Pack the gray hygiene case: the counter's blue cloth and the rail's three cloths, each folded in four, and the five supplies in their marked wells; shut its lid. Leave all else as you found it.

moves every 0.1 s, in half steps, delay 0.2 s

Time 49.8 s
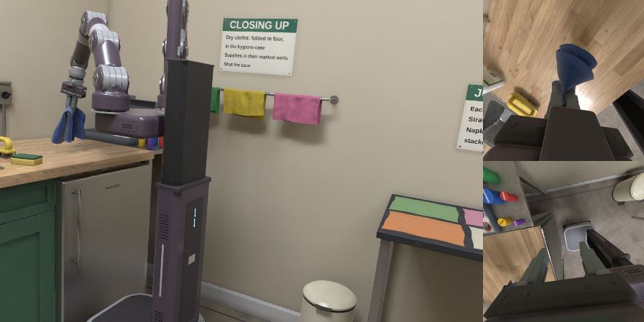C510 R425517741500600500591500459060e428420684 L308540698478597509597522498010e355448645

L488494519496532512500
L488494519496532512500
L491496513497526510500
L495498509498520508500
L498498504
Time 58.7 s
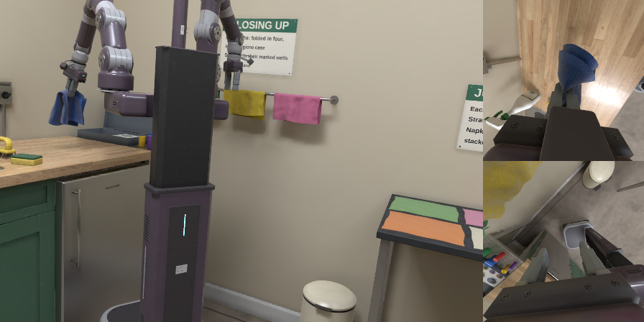C510 R492500721500600500556500417060e465403671 L304522704469594514586534461010e356423655

L486498479499496502500 B498499489
L490498481 B499499490
L490498484500498500500 B499500491
L492498489500498500500 B499500493
L492498489 B499500495
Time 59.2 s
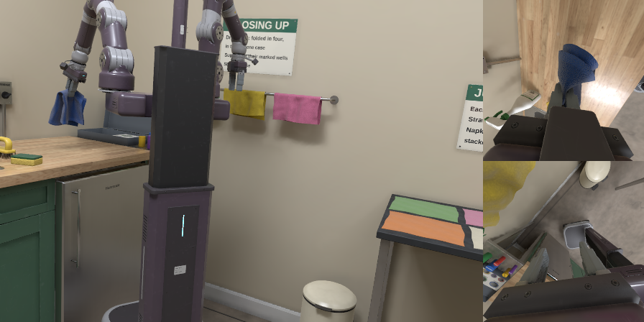C510 R496500718500600500552500415060e467403669 L304522704469594514585534461010e356422656

L496498491 B500500497
L498498495 B500500498
hold
B500500499
L499498497500500500500 B500500498
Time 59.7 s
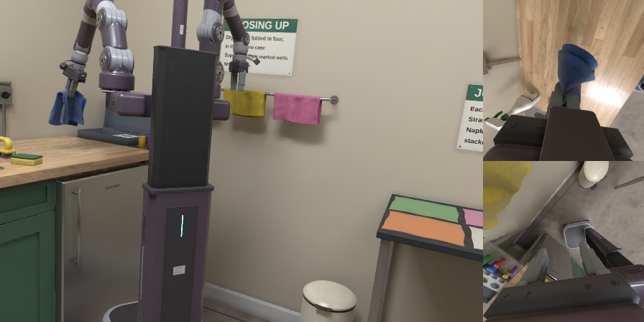C510 R497500717500600500551500414060e468403668 L304522704469594514585534461010e356422656

L497498492500498500500 B500500496
L497498489 B501500495
L496498487501498503500 B501500494
L495498484 B501501493
L494498481500498500500 B501501491
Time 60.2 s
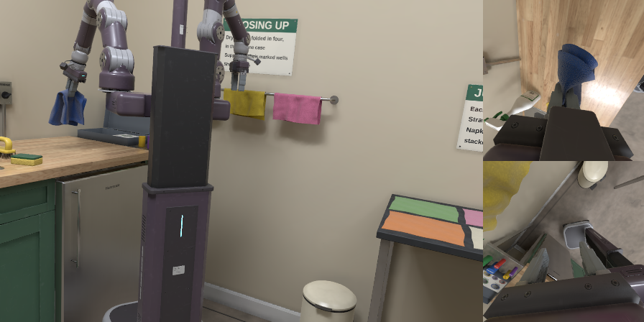C510 R498500716500600500550500413060e468403668 L304522705469594514586534461010e356422657

L493498478500496500500 B501501490
L491498477 B501501489
L492498476499496502500 B501501488
L491498470499496502500 B502501487
L489498469500494500500 B502501486
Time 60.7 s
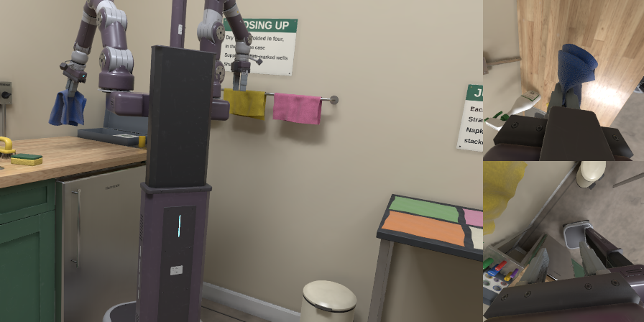C510 R501500714500600500547500412060e469403667 L304522705469594515585534461010e355421658

L489498469500494500500 B502501484
L488498467499494502500 B502501483
L490498463499494502500 B502502482
L488496462500494500500 B502502482
L485498460500494500500 B502502481
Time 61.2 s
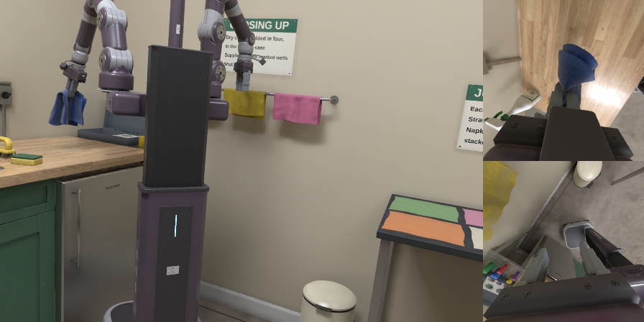C510 R504500711500600500542500409060e469403666 L304522705468594514585535461010e355419659

L484498458499494502500 B502501480
L485498459499492502500 B502501479
L486498457497492501500 B502502478
L485498456498492499500 B503502477
L484498453500492500500 B503502477
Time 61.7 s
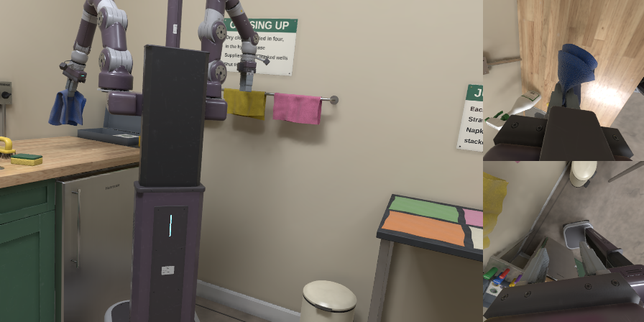C510 R508500706500600500535500406060e471403664 L304522704469594514586535461010e355418661

L482498452499490502500 B503502476
L482498452499490502500 B503502476
L483498451499492502500 B503502475
L483498451500492500500 B503502475
L483498451500490500500 B502502475
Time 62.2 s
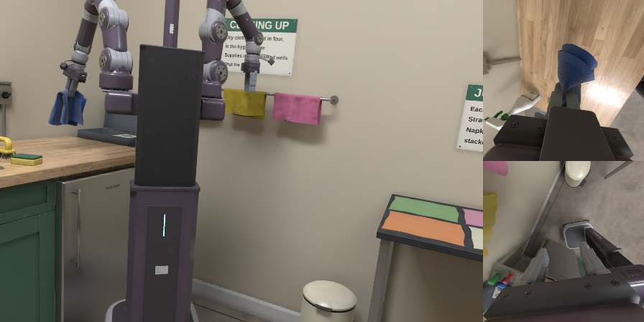C510 R513500700500600500527500404060e472403661 L304522704469594514586534462010e354416663

L481498450499490502500 B503502475
L482498448499490502500 B503502474
L481498450499490502500 B503502474
L481498450497490501500 B503502474
L481498450499492502500 B503502474
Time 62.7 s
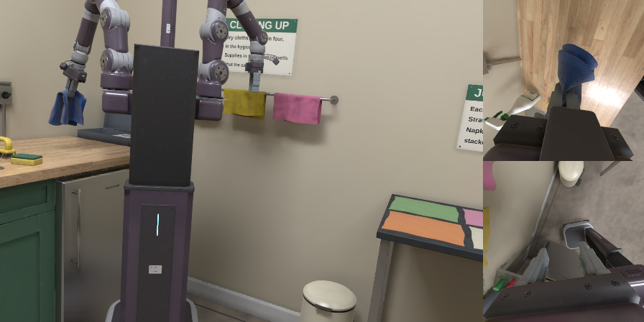C510 R517500693500600500518500402060e473403658 L304522704469594515586535462010e355415665

L481496450500492500500 B503502474
L481498450500490500500 B503502474
L481498450499490502500 B503502474
L483498451499490502500 B503502474
L483496451497490501500 B503502475
